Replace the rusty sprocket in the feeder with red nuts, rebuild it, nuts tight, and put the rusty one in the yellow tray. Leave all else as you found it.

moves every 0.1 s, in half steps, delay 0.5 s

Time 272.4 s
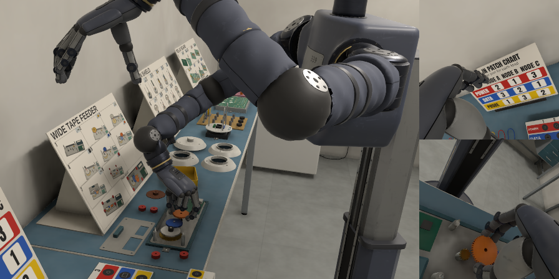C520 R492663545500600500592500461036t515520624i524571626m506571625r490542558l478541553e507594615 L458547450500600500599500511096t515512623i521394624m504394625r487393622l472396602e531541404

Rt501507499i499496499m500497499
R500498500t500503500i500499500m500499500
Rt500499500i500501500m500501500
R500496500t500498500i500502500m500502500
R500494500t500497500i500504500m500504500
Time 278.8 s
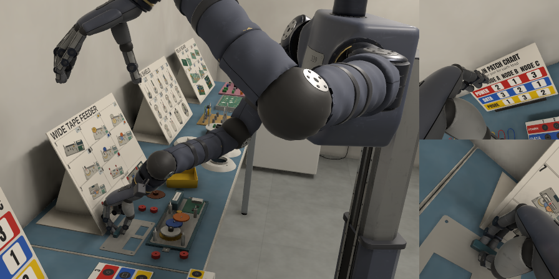C520 R452669530500600500402500521007t515536623i523558625m506559624r490540560l479540555e526617589 L458547451500600500599500511096t515512623i521394624m504394625r487393622l472396602e531541404

R512436505
R549452517500498500500
R583476528t501515494r499501499e539514551
R599490534499498498500
R599498532499496498500
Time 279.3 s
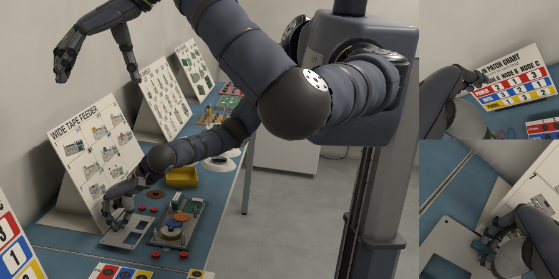C520 R452662530500600500402500521007t515536623i523558625m506559624r490541557l478541552e525616590 L458547450500600500599500511096t515512623i521394624m504394625r487393622l472396602e531541404

R585504528
R567508523
R539516512
R518520505502498499500
R507514502
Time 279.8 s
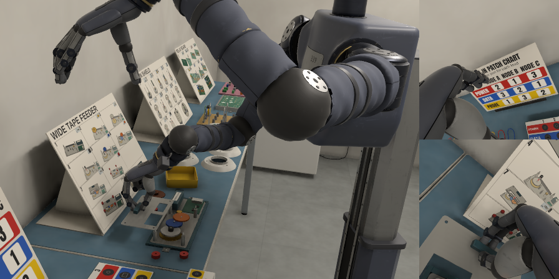C520 R469653537500600499402500519007t514536623i523558625m506559624r490542556l478541551e536620603 L458547451500600500599500511096t515512623i521394624m504394625r487393622l472396602e531541404

hold
hold
R499502498500504500500
R498506499500506500500
R499510498
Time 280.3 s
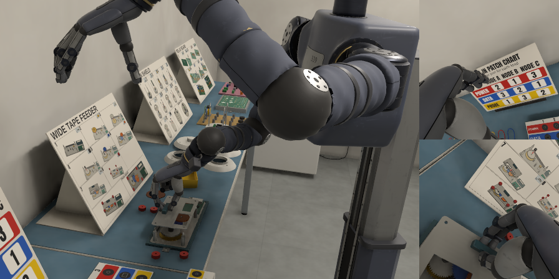C520 R482656541500600500401500517007t514536623i523558625m506559624r490542556l478541551e543621608 L458547450500600500599500511096t515512623i521394624m504394625r487393622l472396602e531541404

R500514500
R500516500e499498504
R501516502
R500508500
hold
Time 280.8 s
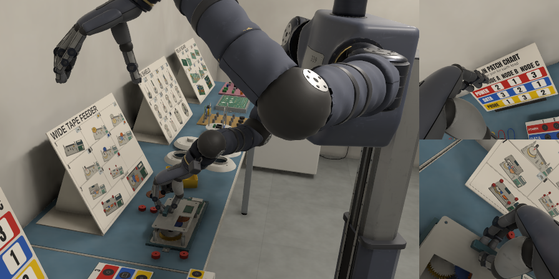C520 R481657541500600500402500520007t514536623i523558625m506559624r490542556l478541551e544621607 L458547450500600500599500511096t515512623i521394624m504394625r487393622l472396602e531541404

R500500500
hold
Rt501511496i500494498m500495498r500501500
Rt500504499i500498499m500498499
R500498500t500499500i500501500m500501500r500499500
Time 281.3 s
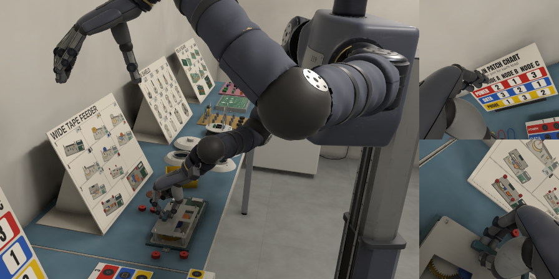C520 R482661541500600500402500520007t514536623i523558625m506559624r490542556l478541551e544621607 L458547451500600500599500511096t515512623i521394624m504394625r487393622l472396602e531541404

Rt500498500i499503500m500502500r500499500
R500496500t500497500i499503500m500504500
R500490500500488500500t500496500i500504500m500504500
R502484499500474500500t500493500i501506500m500506500r500500503l500500503
R501480498500450500500t501494501i501506501m500505501r500499504l500499503
R504480493500430500500t501495501r500499508l501498506
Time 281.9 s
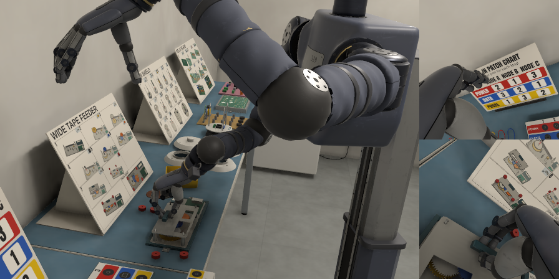C520 R482661541500600500402500520010t514535624i523559625m506560625r490542556l478541551e544621607 L458547451500600500599500511096t515512623i521394624m504394625r487393622l472396602e531541404

R509482481499416498500l500499504e459450568
R514486467499406498500i500501500m500501500l500500503e446444559
R518492455498398501500r500500502l500500502e439444542
R523498448498394499500r500500502
R525500443499394498500
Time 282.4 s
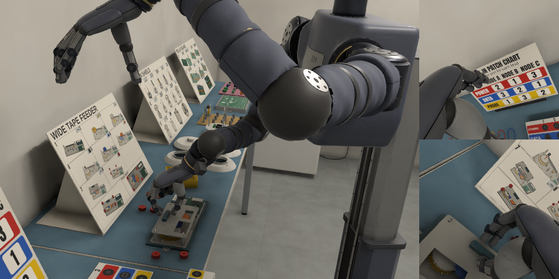C520 R482657540500600501400500492025t514527624i524567625m506567625r490541559l478541553e540616617 L458547450500600500599500511096t515512623i521394624m504394625r487393622l472396602e531541404

R526500439499394498500l501500501
R525500435498394499500
R525498435498394499500
R524502439499394498500l500500501e436484408
R523508443499396498500
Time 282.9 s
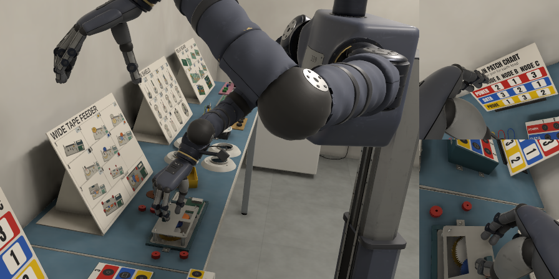C520 R487655528500600501456501410028t515525625i524568625m506568625r490540566l478540558e522601625 L458547451500600500599500511096t515512623i521394624m504394625r487393622l472396602e531541404

R518520460498400499500
R509532479498406501500
R504534493500418500500
R502528499500428500500
R501516502500454500500
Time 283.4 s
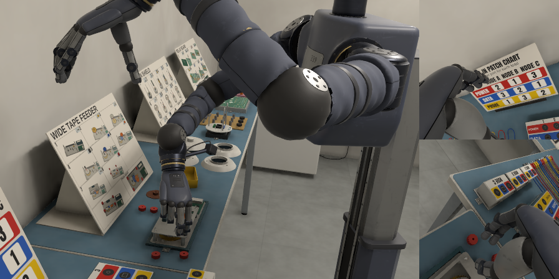C520 R494655513500600501543501410028t515525625i524568625m506568625r490540566l479540559e503594604 L457547451500600500599500511096t515512623i521394624m504394625r487393622l472396602e531541404

R500506500
hold
R501500502498500501500
hold
R500500500500500500500
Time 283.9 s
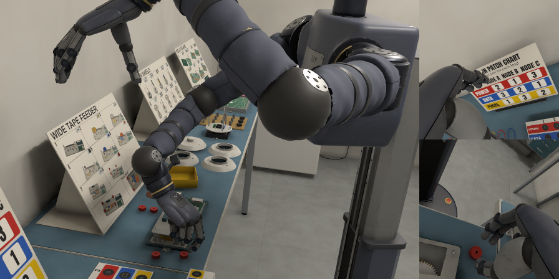C520 R496663508500600500594500466028t515525625i524568625m506568625r490540566l478540560e499594582 L457547450500600500599500511096t515512623i521394624m504394625r487393622l472396602e531541404

hold
R500502500
R501504502
R501512502
R499520502
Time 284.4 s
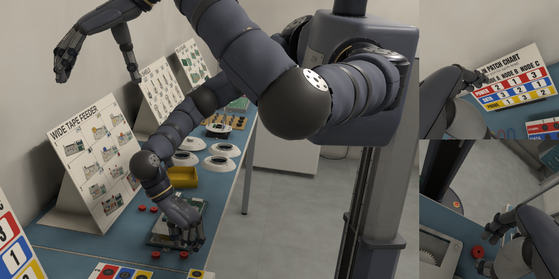C520 R496663509500600500595500469028t515525625i524568625m506568625r490540566l478540560e499594582 L458547451500600500599500511096t515512623i521394624m504394625r487393622l472396602e531541404

R500524500
R502522499
R502516499
R500506500
hold
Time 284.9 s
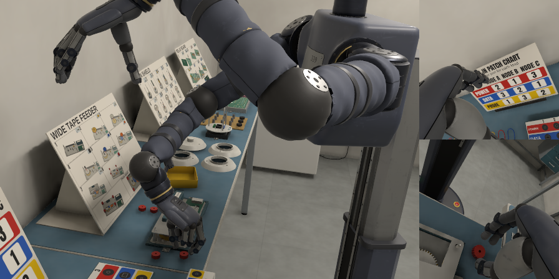C520 R495665509500600500595500469028t515525625i524568625m506568625r490540566l478540560e500595581 L458547451500600500599500511096t515512623i521394624m504394625r487393622l472396602e531541404

hold
Rt500506500i500495500m500495500
R498500501
Ri500494500m500495500
Rt500502500i500499500m500499500
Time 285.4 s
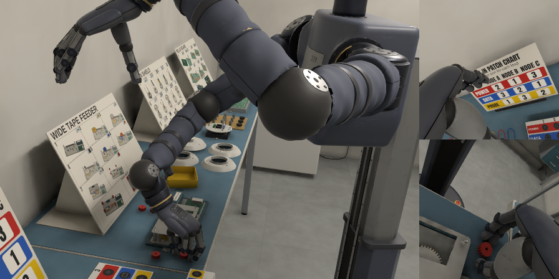C520 R496669509500600500595500469028t515526624i524568625m506568625r490540566l478540560e501596580 L458547451500600500599500511096t515512623i521394624m504394625r487393622l472396602e531541404

Rt501508498i499496499m500496499r500500499l501500499
Rt501516495i499492497m500493497r500500497l501500497
Rt502522492i498489496m499490496
Rr500500497
R500496500500496500500m499491496r500500497l500500498
R500488500500490500500l500500498
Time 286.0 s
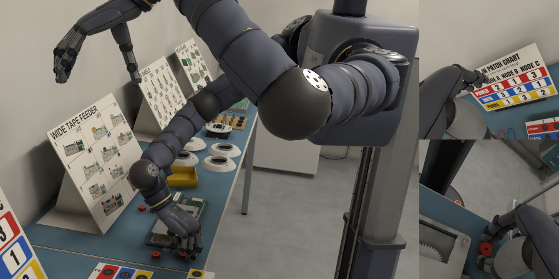C520 R495669509500600500595500469018t515530625i524563626m506563625r490540566l478540560e501596580 L458547450500600500599500511096t515512623i521394624m504394625r487393622l472396602e531541404

R500478500500478500500i499489496r500500497l500500498
R502468499500454500500t502518494r500500497l501501498e482472466
R501454502500432500500e476460453
R500440506500420500500r500501497l500501498
R501442516502418499500
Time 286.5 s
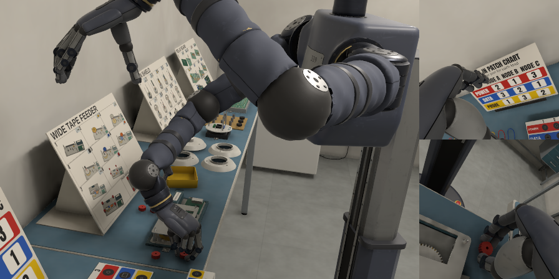C520 R495669509500600500596500471013t515534624i523562625m505561625r490540562l479540556e501595579 L458547451500600500599500511096t515512623i521394624m504394625r487393622l472396602e531541404

R500466537502420501500
R499488548500428500500i498490497r500501498l500501498
R500498544500448500500
R499500527502468499500
R501502512502486499500r499502499
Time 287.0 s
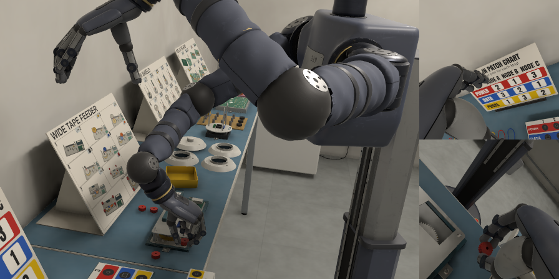C520 R495657510500600499597500526013t515533624i524561625m505561624r490541558l479541553e495586570 L457547450500600500599500511096t515512623i521394624m504394625r487393622l472396602e531541404

hold
hold
R500500500t502517494m500492497
R498500501
R495502504t502516494m500493497
